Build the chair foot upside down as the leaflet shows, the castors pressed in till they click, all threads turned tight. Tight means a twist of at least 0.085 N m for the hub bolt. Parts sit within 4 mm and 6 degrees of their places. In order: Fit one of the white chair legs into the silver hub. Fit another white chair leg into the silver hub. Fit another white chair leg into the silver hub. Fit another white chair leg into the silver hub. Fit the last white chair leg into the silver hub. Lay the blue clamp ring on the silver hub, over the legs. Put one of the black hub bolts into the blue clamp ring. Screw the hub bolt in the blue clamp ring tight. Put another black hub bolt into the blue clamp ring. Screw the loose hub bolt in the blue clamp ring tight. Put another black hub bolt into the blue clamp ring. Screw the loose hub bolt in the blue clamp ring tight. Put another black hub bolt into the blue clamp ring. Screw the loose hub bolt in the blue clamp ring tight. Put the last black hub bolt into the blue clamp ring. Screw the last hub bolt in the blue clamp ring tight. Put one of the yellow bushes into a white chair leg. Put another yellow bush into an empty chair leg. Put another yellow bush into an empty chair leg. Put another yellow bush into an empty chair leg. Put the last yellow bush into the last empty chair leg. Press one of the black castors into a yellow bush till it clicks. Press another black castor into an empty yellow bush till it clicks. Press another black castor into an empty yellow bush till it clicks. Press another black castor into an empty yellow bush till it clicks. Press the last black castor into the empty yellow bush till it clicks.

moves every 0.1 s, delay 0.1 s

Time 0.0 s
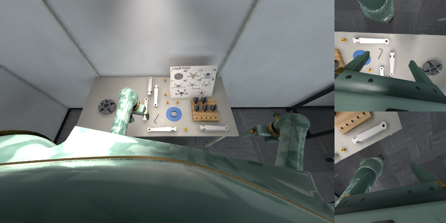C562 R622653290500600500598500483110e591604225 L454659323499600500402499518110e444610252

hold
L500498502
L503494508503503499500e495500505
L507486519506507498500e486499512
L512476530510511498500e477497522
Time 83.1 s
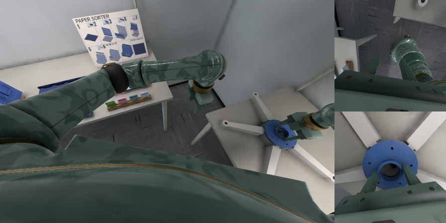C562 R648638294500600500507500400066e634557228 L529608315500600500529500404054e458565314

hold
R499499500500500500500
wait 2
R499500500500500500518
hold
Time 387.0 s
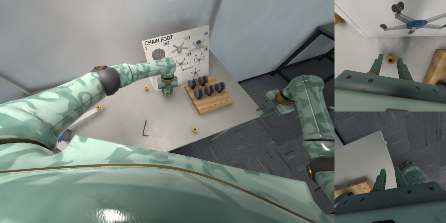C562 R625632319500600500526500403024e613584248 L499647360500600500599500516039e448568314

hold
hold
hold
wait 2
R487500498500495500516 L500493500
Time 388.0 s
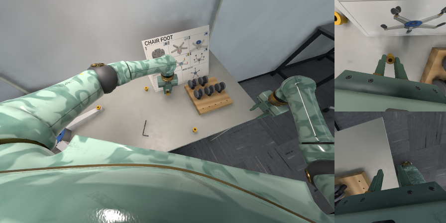C562 R615632317500600500538500408040e612586245 L499643360500600500599500516023e446566315

R437503490500477501500e486514498 Le500496503
R435502489500477501500e484513502
R435501489500477500500e483512505
R436502490500477500500e480512508
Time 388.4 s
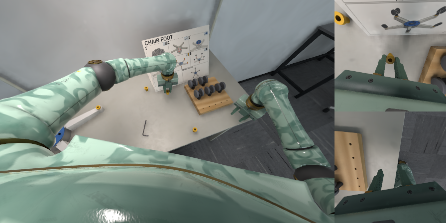C562 R586633312500600501569500427040e605593244 L499641360500600500599500516023e445564316

R436502490499477501500e477511511
R436502490499476501500e475511513
R437502490500476501500e473511513
R440501490500478501500e471510513
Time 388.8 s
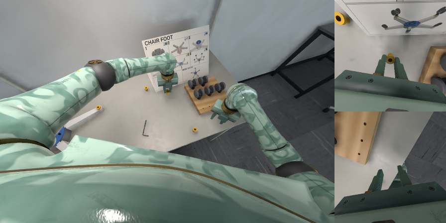C562 R562634308500600500587500451040e598596248 L499641360500600500599500516023e446564316

R445500491500480500500e471508513
R456501493500484500500e477505511
R471501495500490500500e488501509
R486500497500495501500e497499506 L500499500
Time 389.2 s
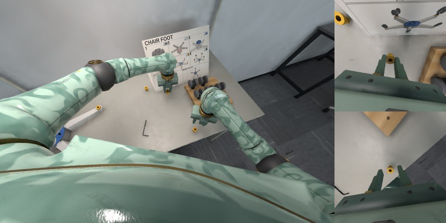C562 R540635305500600500598500478040e586600253 L499641360500600500599500516023e446564316

hold
R499500499
hold
hold
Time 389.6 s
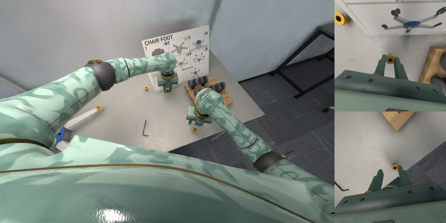C562 R536635304500600500598500482040e585599254 L499641360500600500599500516023e445564316

hold
hold
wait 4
R503507496
R505514492
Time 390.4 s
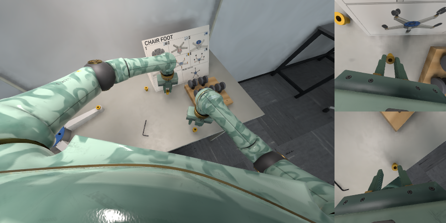C562 R537636304499600500598501482040e586600253 L499641360500600500599500516023e446564316

R506517491
R505515492
R503513494
R502511496
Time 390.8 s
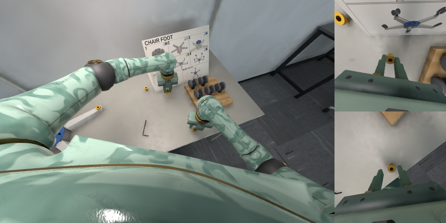C562 R539643300500600500598500482040e586602248 L499641360500600500599500516023e445564316

R501510498
R501509499
R500505499
hold
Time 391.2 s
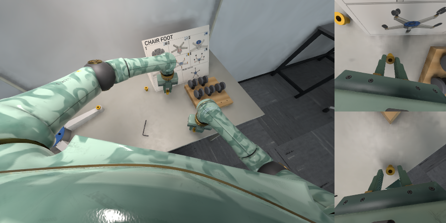C562 R539646300500600500598500482040e586602246 L499641360500600500599500516023e445564316

hold
R500499500500501499460
hold
R500500500500500500500
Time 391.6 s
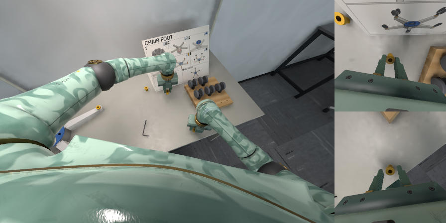C562 R539646300500600500598500481023e586602246 L499641360500600500599500516023e445564316

R500500500
hold
hold
R500487500 L500491500
R500474500 L500480500
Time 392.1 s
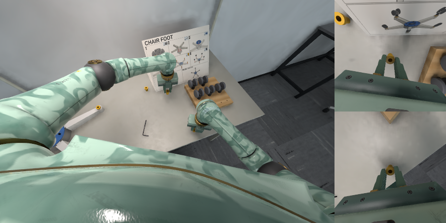C562 R539646300500600500598500482023e586602247 L499641360500600500599500516023e445564316

R500470499 L499470500
R500476499 L499466499
R500486499 L500464499
L501465500
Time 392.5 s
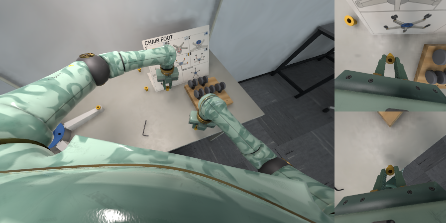C562 R539635300500600501598500482023e589599251 L499628360501600500599499516023e441557319

R500499499 L500471500
L500481499
R500499500 L500490499
hold
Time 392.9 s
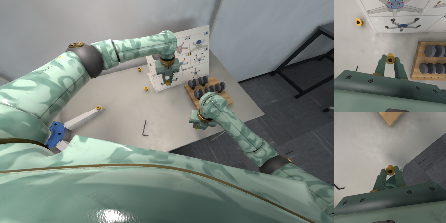C562 R539634300500600500598500482023e589599251 L499618360500600500599500516023e439553320

hold
hold
B500501502
B499503508
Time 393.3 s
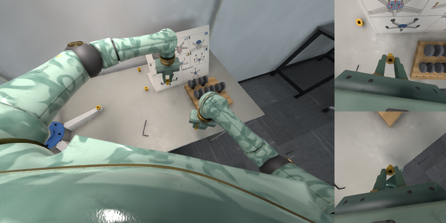C562 R539634300500600500598500482023e589599251 L499617360500600500599500516023e439553320

B498506517
B497509528
B496512537
B495515546
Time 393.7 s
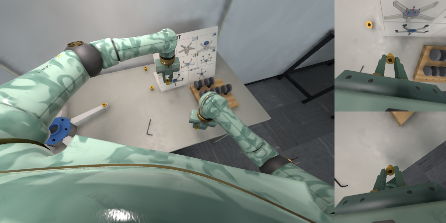C562 R539634300500600500598500482023e589599251 L499617360500600500599500516023e439553320

B494518553
B493521561
B492523568
B491525574
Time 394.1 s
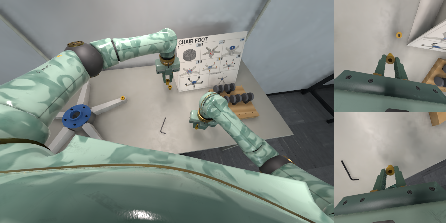C562 R539634300500600500598500482023e589599251 L499617360500600500599500516023e439553320

B490526577
B490527581
B490528583
B489529585
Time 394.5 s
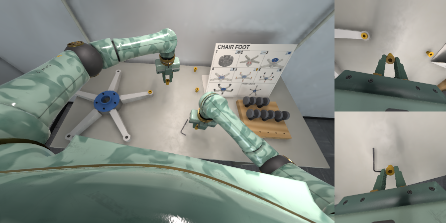C562 R539634300500600500598500482023e589599251 L499617360500600500599500516023e439553320

B489529585
B490528583
B490527582
B490525577
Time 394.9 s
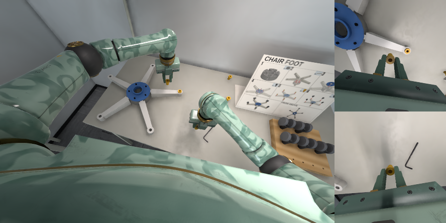C562 R539634300500600500598500482023e592599249 L499617360501600500599499516023e443553322

B491525574
L500499499 B492523568
B493520560
B494518554
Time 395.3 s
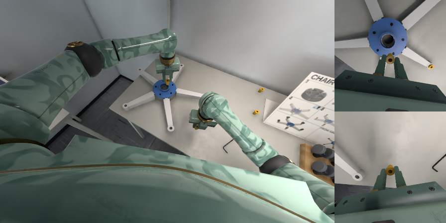C562 R539634300500600500598500482023e591599249 L499617360501600500599499516023e443553321

B495516546
B496513537
B497510527
B498506517
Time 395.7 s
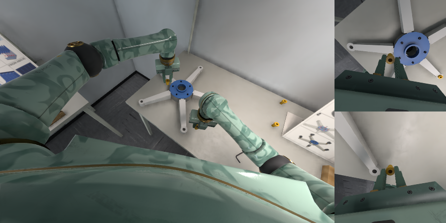C562 R539634300500600500598500482023e590599251 L499617360501600500599499516023e440553320

hold
hold
hold
hold
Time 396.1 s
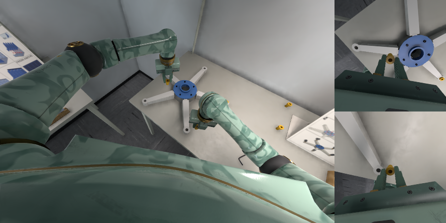C562 R539634300500600500598500482023e589599251 L499617360500600500599500516023e439553320

hold
R490500508
R480500516
R477500519
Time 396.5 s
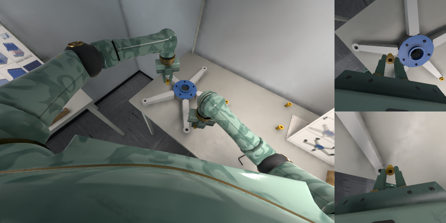C562 R535635303500600500598500482023e585599255 L499617360500600500599500516023e439553320

R481500516
R489499509
R496499503
hold
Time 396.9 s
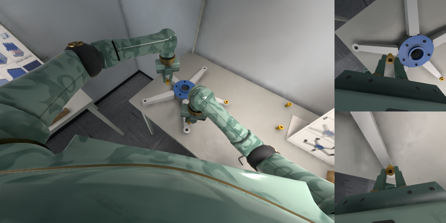C562 R530635308500600500598500482023e580599259 L499617360500600500599500516023e439553320

R500499500500501500500
R500499500
hold
R500500499
hold
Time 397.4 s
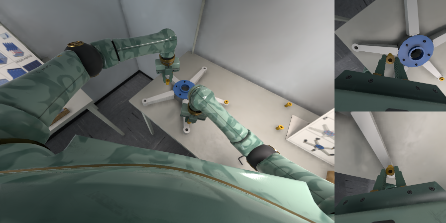C562 R530635308500600500598500481023e580598259 L499617360500600500599500516023e439553320

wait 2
R497502491494500501500
R495504483489500502500e508492509
R495504482488500503500e510490511
R497504486490500502500e508492509
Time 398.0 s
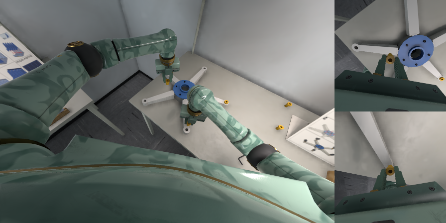C562 R529636303498600490598500481023e582596262 L499617360500600500599500516023e439553320

R498504490493500502500e505495505
R498504493496500501500e504497503
R499503497
hold
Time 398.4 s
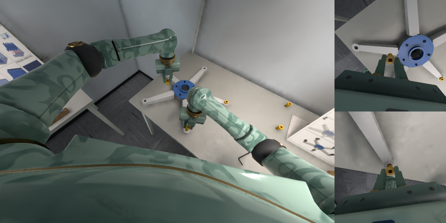C562 R528637300496598482598500481023e584595263 L499617360500600500599500516023e439553320

hold
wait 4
R499501499
R499502500
R500503501
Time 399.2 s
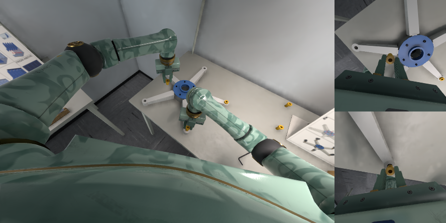C562 R527638300496598482598500481023e584595263 L499617360500600500599500516023e439553320

hold
R500501501
R500501501
R500501500505500499500
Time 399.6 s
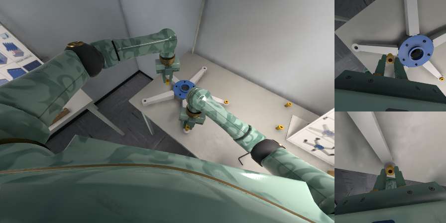C562 R527639300496598481598500481023e583595263 L499617360500600500599500516023e439553320

R500500499510500498500
R499501497513500497500
R499501496512500498500
R499501497508500499500
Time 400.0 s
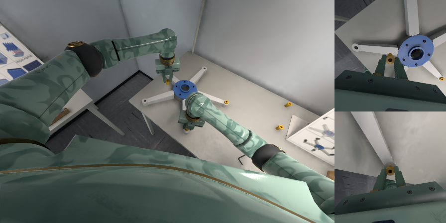C562 R527640300499600496598500481023e584597260 L499617360500600500599500516023e439553320

R500501498
hold
hold
R499500499
hold
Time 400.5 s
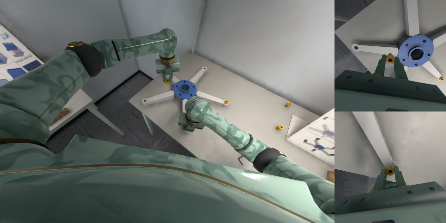C562 R527640299500600500598500481023e584598257 L499617360500600500599500516023e439553320

R499501499
R500506499
R500510499
R500510499
R500507499
